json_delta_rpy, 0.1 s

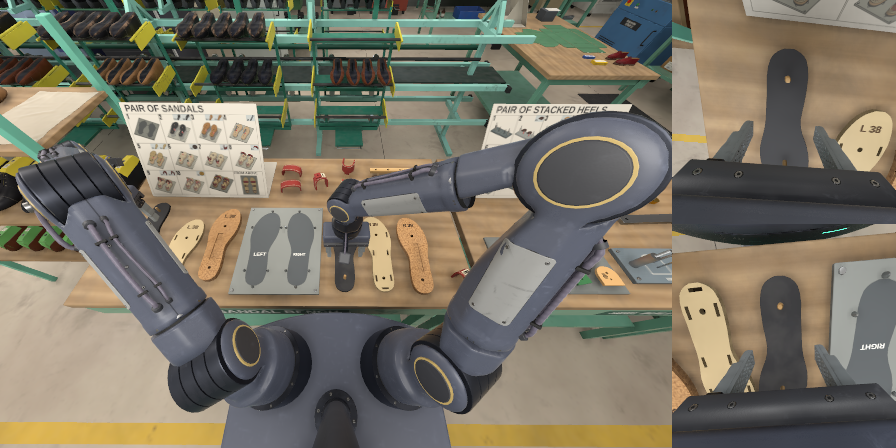R 330 -24 58, 0 0 -100, -1 100 0, 76. L 451 610 59, 0 0 -100, -1 -100 0, 76. Base. Head 0 56. Camera 44 2 627, 56 0 -83, 0 -100 0

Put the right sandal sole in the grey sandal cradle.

{"right": {"position": {"x": 0.3, "y": -0.1, "z": -5.4}}}
